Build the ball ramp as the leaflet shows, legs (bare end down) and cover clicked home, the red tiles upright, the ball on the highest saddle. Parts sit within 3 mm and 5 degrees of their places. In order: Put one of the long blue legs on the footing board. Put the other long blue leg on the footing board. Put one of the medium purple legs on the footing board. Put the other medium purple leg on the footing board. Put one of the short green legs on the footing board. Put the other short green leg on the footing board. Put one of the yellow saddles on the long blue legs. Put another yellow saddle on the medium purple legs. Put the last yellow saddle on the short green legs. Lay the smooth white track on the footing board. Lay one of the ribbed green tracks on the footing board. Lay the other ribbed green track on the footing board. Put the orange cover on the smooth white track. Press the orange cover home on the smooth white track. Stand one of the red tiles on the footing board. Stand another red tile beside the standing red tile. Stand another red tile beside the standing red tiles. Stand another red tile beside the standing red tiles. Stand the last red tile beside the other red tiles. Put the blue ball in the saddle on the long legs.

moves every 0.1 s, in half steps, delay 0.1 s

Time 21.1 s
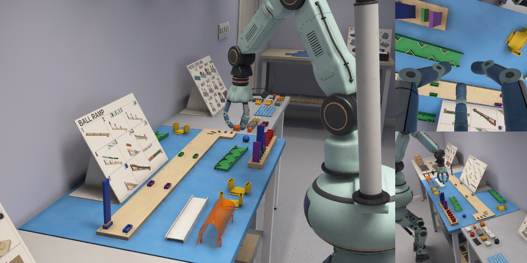C517 R541621669500600501444500417034t500475647i522513647m478513647e574503609

R572502579501474498500
R571504577500474500500
R565504570502476501500
R550502554503482499500
R533500536501488498500
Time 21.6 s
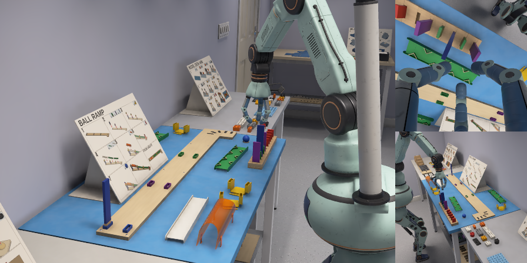C517 R560622689499600501465501406034t500475647i522513647m478513647e580507621

R517500517
hold
hold
R498500499
R499502502
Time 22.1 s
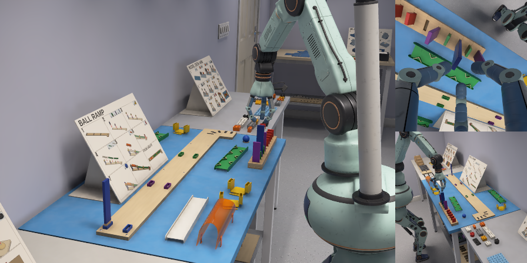C517 R563622692500600501468501405034t500475647i522513647m478513647e581509624

R502514507
R505526510502498501500
R503532508
R502532501
R501528498
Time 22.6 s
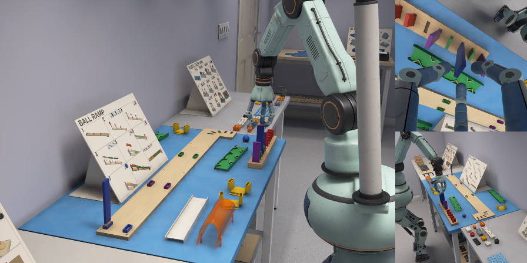C517 R564627694500600502469502405034t500475647i522513647m478513647e580511627

R500526500
R500516500
hold
hold
Rt500506500i496497500m505497500
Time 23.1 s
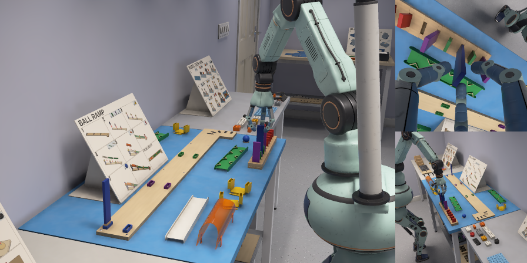C517 R564632694500600502469502405034t500475647i522513647m478513647e580513629

hold
Rt500506500i496497500
Rt500506500i496498500m505497500
Rt500506500i496498500m505497500
Rt500506500i496498500m505497500
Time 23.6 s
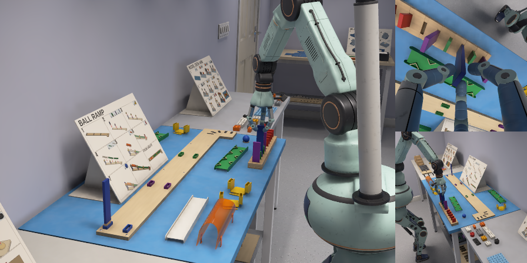C517 R564632694500600502469502405021t500483647i517510647m484509647e580513629

Rt500506500i495497500m505497500
Rt500506500m505497500
Rt500502499i499499499m502499499
Rt500512493i487492492m514491491
Rt500521486i475484481m525484480
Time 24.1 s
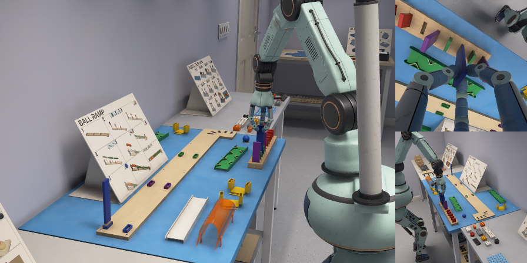C517 R564631694500600502469502405012t500487648i513508647m489508647e580513629

Rt500528480i469481473m531480471
Ri476482479m524480477
Rt500527481
Rt500526482i478481480m523479477
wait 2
R498480499i479480480m522478478
R496456499
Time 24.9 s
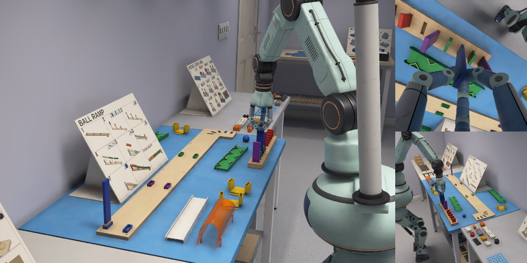C517 R564631694500600502469502405002t500490646i506507643m495507644e580513629

R493434491500504500500
R486416482500506500500
R475410469500510500500t500527481i480480481m521478478
R465414457498514499500
R454434442498518499500
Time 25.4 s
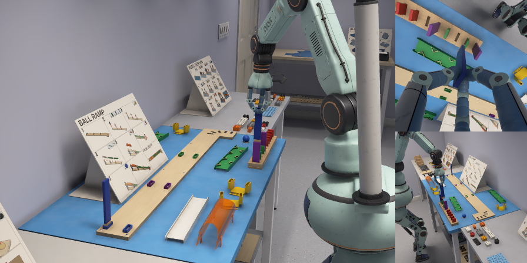C517 R560611689500600503464502407002t500489646i506506643m495506644e582505618

R443460431498522499500t500528481i481480482m520477479
R438486422500524500500
R437504420499526502500
R435514417497528501500
R435516419497526501500t500528480i482480482m519477479
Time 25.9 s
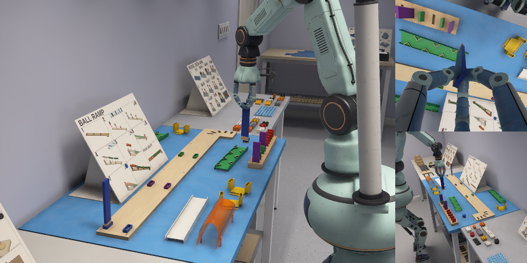C517 R544604668500600503444502417002t500489646i506506643m495506644e581499603

R435514417499526502500
R435514417500526500500i483480483m519476480
R435514417500526500500
R435514419499526502500
R435514419499526502500t500529480i484480484m518476480
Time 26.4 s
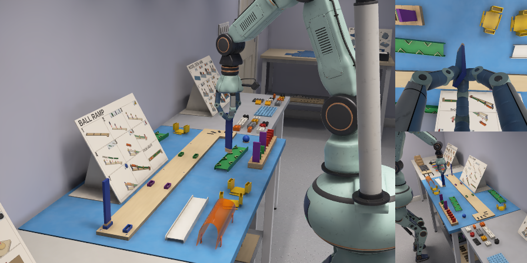C517 R526608646501600503425502434002t500489646i506506643m495506644e578497595

R435514419499526502500
R434516417499528502500
R435514419499526502500t500529479m517476480
R435514419499526504500
R433516418499526504500i485479485m516475481
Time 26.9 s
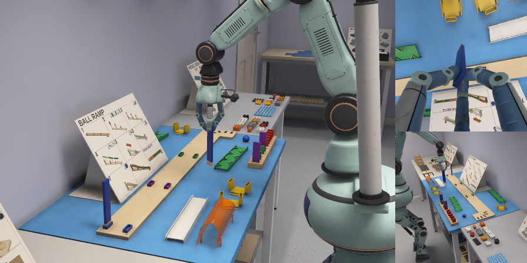C517 R508612623500600503411502454002t500489646i506506643m495506644e572499591

R435516419497526501500
R433516418497528501500
R433514418499528502500
R435514419499526502500t500530478i486480485m515475481
R435516419499526502500
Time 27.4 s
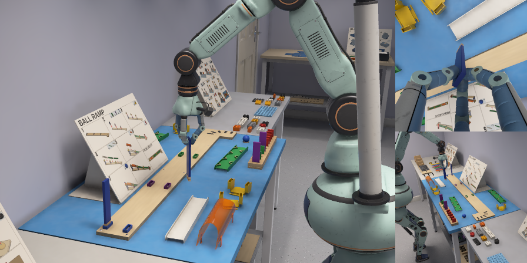C517 R491616600500600503402501478002t500488646i506505644m495505644e562503586

R433516418499526502500i487480486m514475482
R433516418499526502500
R434516417499526502500
R435514419499526502500i488479486
R435514419499526502500
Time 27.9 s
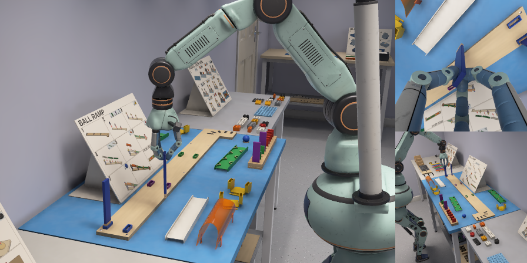C517 R473620578500600503400500503002t500488646i506505644m495505644e548512579

R433516418499526504500
R435516419499526504500
R440514423499524502500t500531478i489478487m513475483
R445512432499522502500
R459510450499516502500
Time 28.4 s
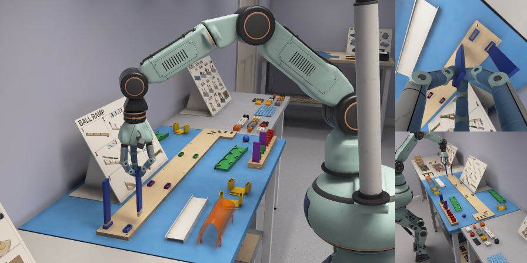C517 R456624556500600503404499526002t500488646i506505644m495505644e535525569

R474506468499510502500
R485504483499506502500
R493502491
hold
R498500499
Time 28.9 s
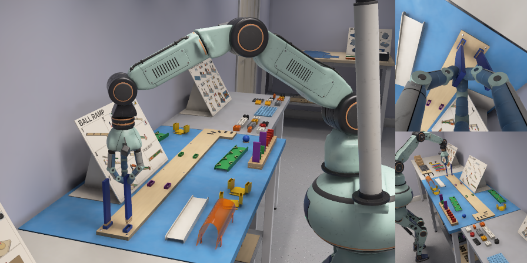C517 R451625549500600503406499534002t500488646i506505644m495505644e530532564

hold
hold
R497508501496500500500
R497516501493500502500t500532477m513476484
R497518501495500502500
R500518500497500501500
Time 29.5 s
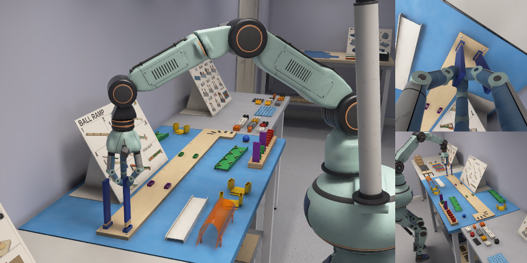C517 R450628549499600499406499534002t500488646i506505644m495505644e530533565

R500520500
R500520500
R500518500
R502522501
hold
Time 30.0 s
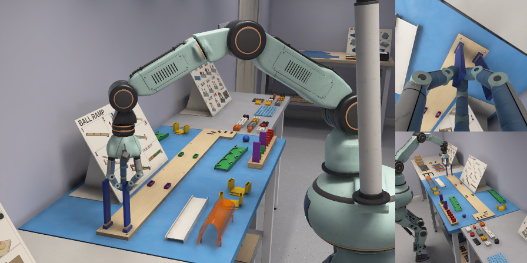C517 R450631549498600499406499534002t500488646i507505644m495505644e529534565

Rt500528482i474484477m526483475
R500512500
R500504500
R498496499
R498492499i475483477
R498490499
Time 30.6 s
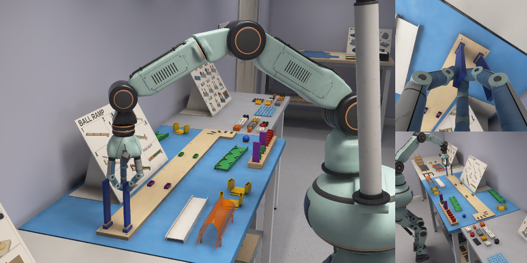C517 R450631549499600499406499534002t500489646i506506644m496506644e529534565

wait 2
Rt500515492i486491490m514490489
Rt500500499i499500500m501500500
Rt500498500i502501500m498501500
R500494500t500497500i503502500m497502500
Rt500492499i509504500m491505500
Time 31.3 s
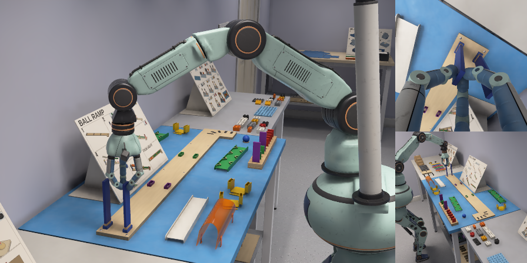C517 R450630549498600499406499533007t500485647i508507644m494507645e529533565

Rt500490499i510504501m489504501
Rt500493500i509503502m490503502
Ri506502502m493502502
Rm496501501
Ri502501501
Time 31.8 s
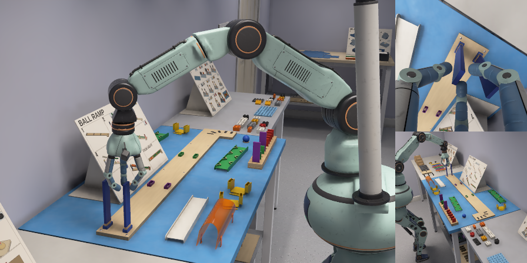C517 R450630549498600499406499533028t500476646i518511646m482511646e529533565

hold
hold
R500480500t500498500i503501500m497501500
R504458506500498500500
R522448526500490500500
R543454551500482500500
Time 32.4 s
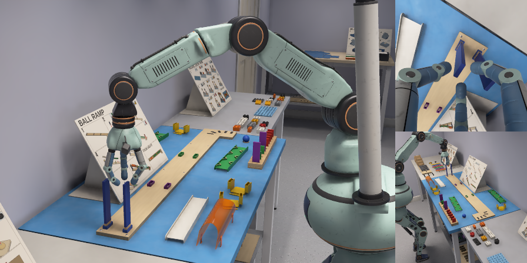C517 R451624550498600499405499532034t500475647i521512646m479512646e530531566

R559474570500476500500
R568496580501472498500
R573508584501470498500
R573510584503470499500
R571510583503470499500
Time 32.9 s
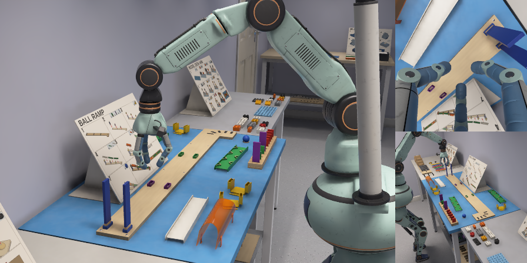C517 R468621570498600499400498508035t500474647i522513647m478513646e543516575

R571510583501472498500
R571510583501472498500
R571510583503470499500
R572510581503470499500
R572510581501470498500
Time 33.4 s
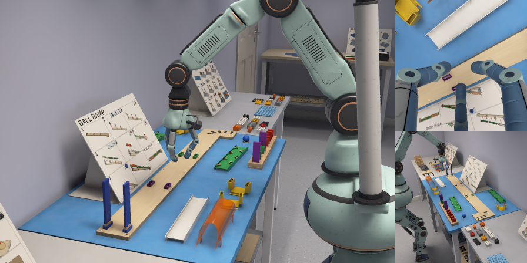C517 R487624593499600500402499480035t500474647i522513647m478513646e554508584

R571510583501470498500
R569510582501470498500
R571510583502470501500
R571510583502470501500
R573510584503470499500
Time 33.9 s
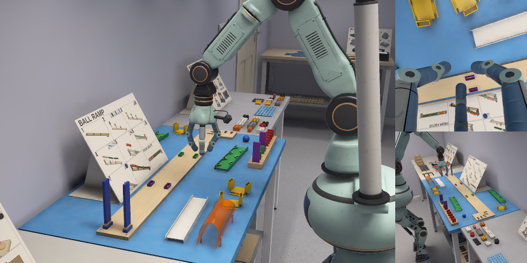C517 R506627616498600500412498453035t500474647i522513647m478513646e563503592

R571510583501470498500
R570510580501470498500
R571510583503470499500
R571512583503470499500
R571512583503470499500
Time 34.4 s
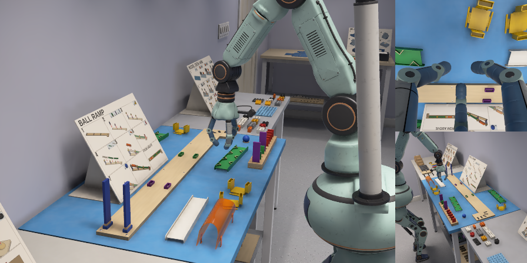C517 R526629639499600500428499430035t500474647i522513647m478513646e569502599

R570512585503470499500
R570510585503470499500
R570510585501470498500
R571510583501470498500
R566512579503472499500
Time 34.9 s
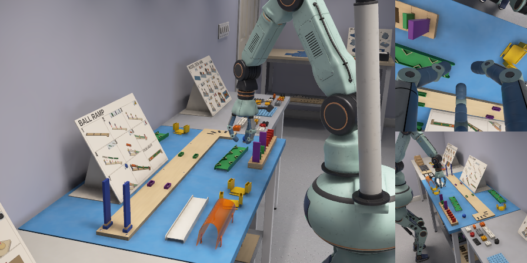C517 R545632662499600500451500413035t500474647i522513647m478513646e573504611

R561510575503474499500
R548508559503480499500
R534506541503486499500
R516502519
R504500506501498498500
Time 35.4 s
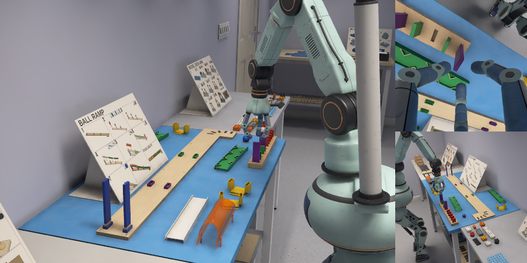C517 R558634678499600501468501405035t500474647i522513647m478513646e577508621

hold
hold
R498514499
R498526499500498500500
R500532500
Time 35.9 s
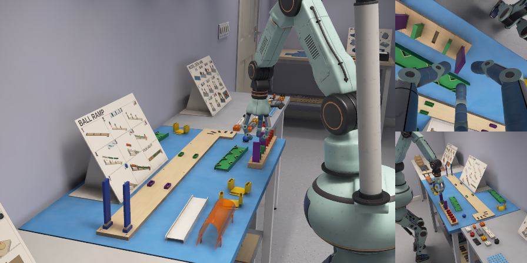C517 R558636678500600501469501405035t500474647i522513647m478513646e577509622

R500530500
R501528498
R500522500
R500514500
hold
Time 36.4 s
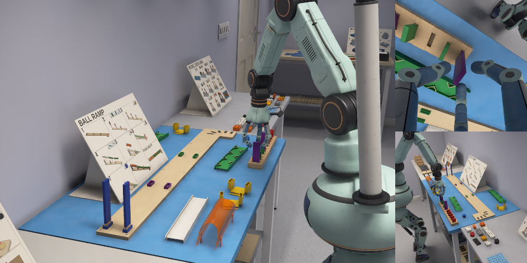C517 R558644678500600501469501405035t500474647i522513647m478513646e575513626

hold
Rt500505500i496498500m504498500
hold
Rt500505500i496498500m504498500
Rt500505500i496498500m504498500
Rt500505500i496498500m504498500
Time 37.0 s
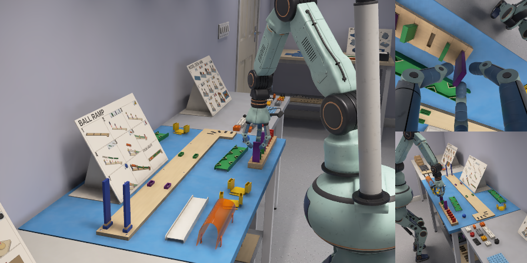C517 R558644678500600501469501405027t500479647i519511647m481511646e575513627

Rt500505500i496498500m504498500
Rt500505500i496497500m504497500
Rt500505500i496497500m504497500
Rt500505500i496497500m504497500
Rt500500499i499500500m505497500
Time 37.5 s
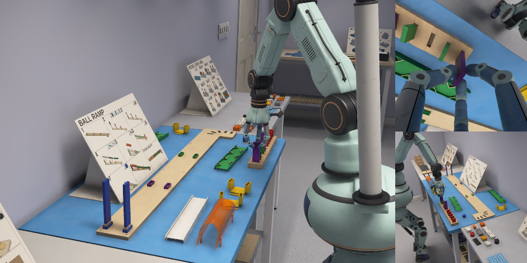C517 R558644678500600501469501405014t500486647i514508647m486508647e575513626

Rt500499499m505497499
Rm506496499
Rt500513494i486492492m512493492
Rt500524488i474485482m522486483
Rt500530481i468481473m528482473
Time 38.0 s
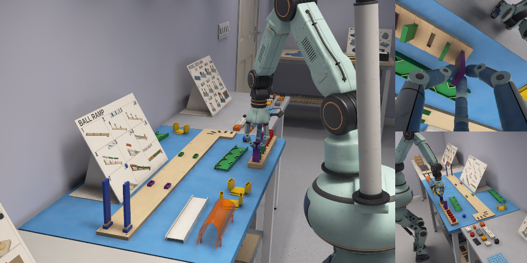C517 R558644678500600501469501405008t500486646i511507646m492506646e575513626

Ri474482477m525481476
Ri476481478m525480476
Ri474482476
Rm524480476
R500498500
R498480499
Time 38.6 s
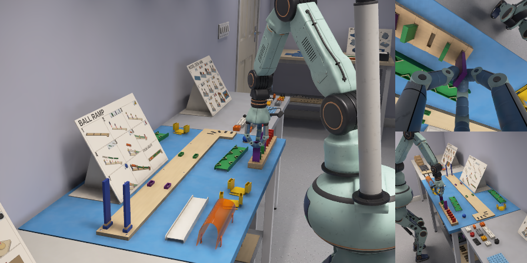C517 R558644678500600501469501405002t500489646i505506644m495506645e575513627

R493462495500502500500
R472456485500514500500
R446462473500526500500t501527482m527482474
R428478464500532500500
R421494461500536500500
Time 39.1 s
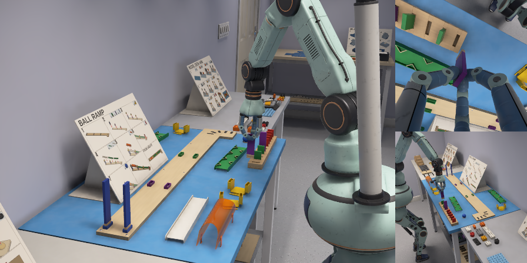C517 R550635674500600502457502410002t500489646i505506644m495506645e574509620

R419500460500538500500
R419502460500538500500
R421504461499536502500
R419504460499538502500
R419504460499538502500
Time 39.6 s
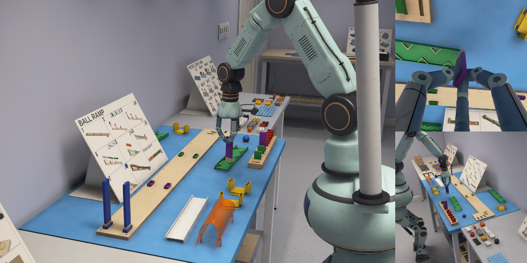C517 R528635663500600502429502430002t500489646i505506644m495506645e566510614

R419502460501538503500
R419502460501538503500
R419504460499538502500
R419504460499538502500
R419504460499538502500
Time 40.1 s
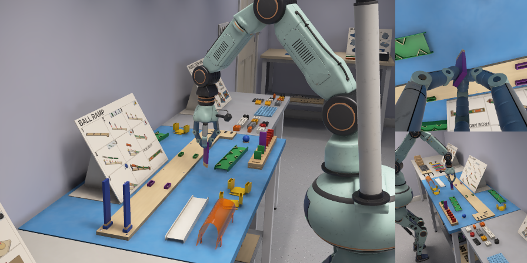C517 R506636651500600502409501459002t500489646i505506644m495506645e556514610

R419502460499538502500
R421502461499536502500
R419504460499536502500
R419504460501538503500
R419504460501538503500
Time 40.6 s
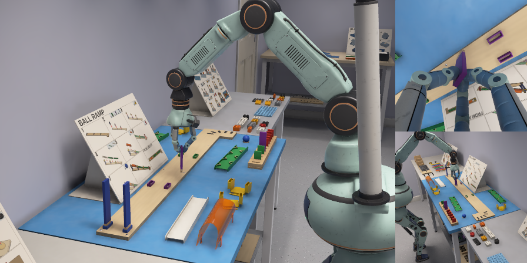C517 R484636640500600502400500493002t500489646i505506644m495506645e546521606

R419502460499536502500
R424504462499534502500
R434504466499532502500
R448502474499524502500
R465502484501516503500
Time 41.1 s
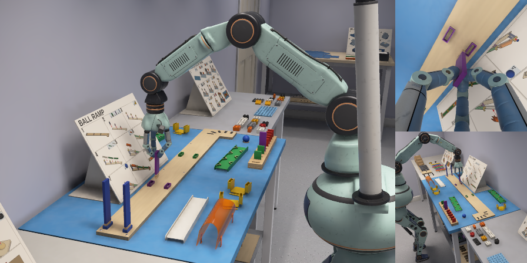C517 R464637630500600502403500526002t500489646i505506644m495506645e535531602

R480500490501510503500
R489500496
R496500499
hold
hold
R499510502496500499500
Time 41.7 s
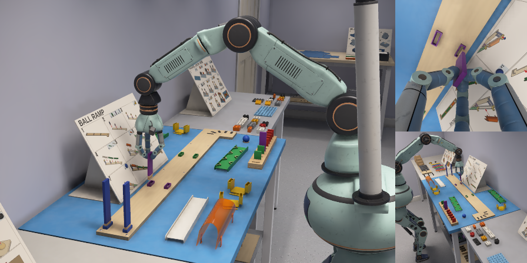C517 R460637628499600502405498531002t500489646i505506644m495506645e533534601

R499520504493498497500
R499522504494498498500
R500520500
R500518500
R500518500
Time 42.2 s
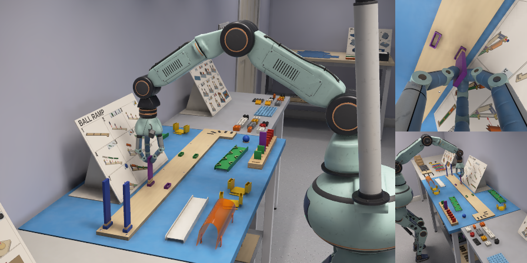C517 R460641628500600499405501531002t500489646i505506644m495506645e531537603

R500518500
R500522500
R500522500t501526483
hold
R500512500499500497500
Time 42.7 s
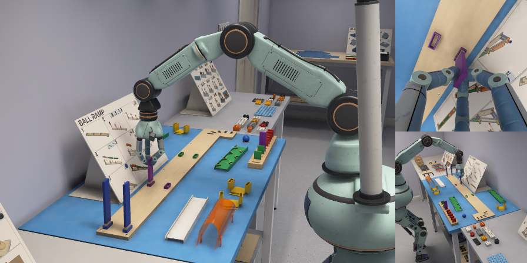C517 R460643628500600499405500531002t500489645i505507644m495506644e530538603

R500504500
R498498499
R500494500
R500492500
hold
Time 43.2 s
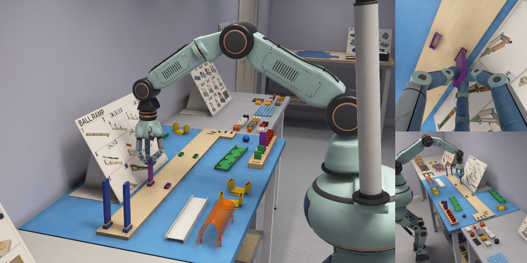C517 R460643628501600498405502531002t500489645i505507644m495506644e530538603

hold
Rt500514492i486490489m515490489
Rt500501500i499500500m501500500
Rt500498500i502501500m498501500
Rt500496500i503502500m497502500
Rt500491499i509504500m491505500
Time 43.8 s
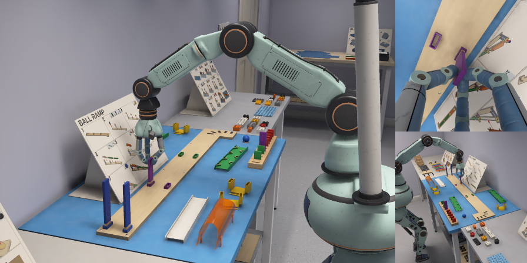C517 R460642628501600498405501531007t500486647i507508645m493507645e531538603

Rt500489500i510504502m490504501
Rt500493500i510503502m490503501
hold
Ri504500501m496500501
hold
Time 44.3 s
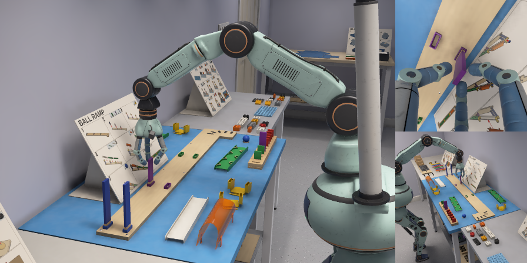C517 R460642628501600498405501531029t500476646i518511646m481511646e531538603

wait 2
R500482500
R502460501t500498500i503502500m498502500
R517444513500494500500
R537446527500484500500m498501500
R560464545500474500500
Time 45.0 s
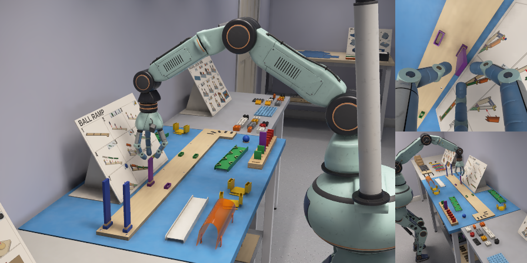C517 R461635629501600499404501529033t500475646i521512647m479512647e533534603

R578486558500468500500
R585498563500466500500
R585502563500466500500
R585502563500466500500
R585502563500466500500
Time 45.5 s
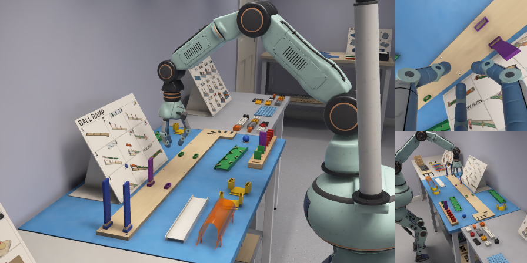C517 R481630645500600499400500500035t500474646i522513647m478512647e545522608

R585504563500464500500
R586504561500464500500
R585502563502466501500
R585504563503466499500
R583504562501464498500
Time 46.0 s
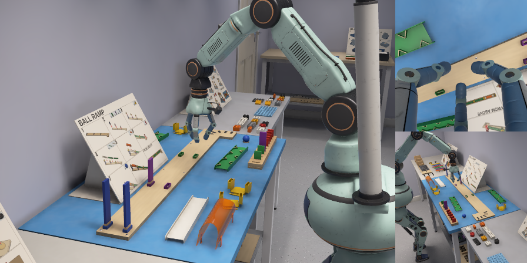C517 R505631662500600499405499468035t500474646i522513647m478512647e556517615

R583502562501464498500
R584504560500466500500
R586504561500466500500
R587504563502464501500
R583504562503464499500
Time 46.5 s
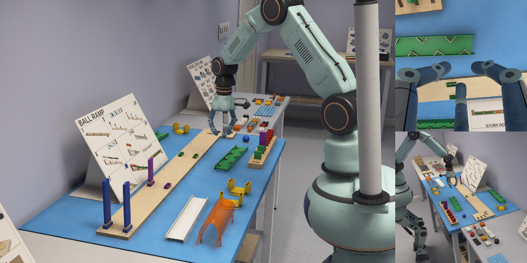C517 R528632679500600499421500439035t500474646i522513647m478512647e565516623

R585504563503464499500
R583504562500466500500
R585504563500466500500
R583504562503466499500
R580502561503466499500
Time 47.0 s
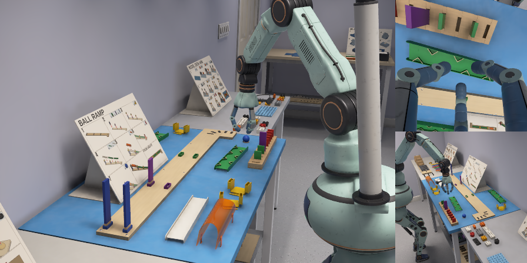C517 R551633697499600500445500416035t500474646i522513647m478512647e574518632

R574504554501468498500
R559502542500476500500
R540502530502484501500
R520500514
hold
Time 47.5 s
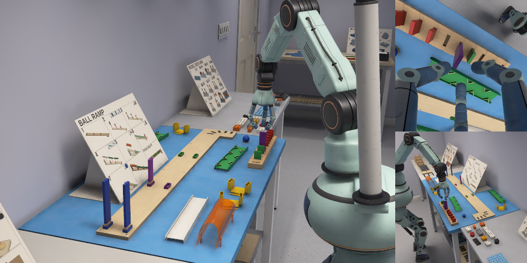C517 R568634710499600501468500405035t500474646i522513647m478512647e582521640

hold
hold
R500514500501498498500
R500528500
R500534500
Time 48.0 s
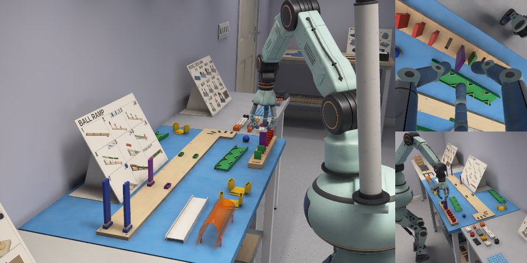C517 R569635710500600501469501405035t500474646i522513647m478512647e582522640

R500530500
R501528498
R501524498
R500514500
hold
